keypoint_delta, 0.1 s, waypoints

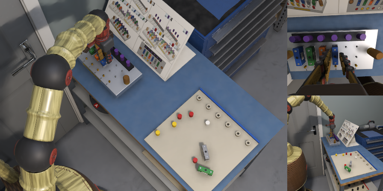R -202 1573 859, 0 100 0, 68 0 -73, 25. Camera 1658, -3 92 40, 100 3 0

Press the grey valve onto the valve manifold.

R509472491500500501499500500
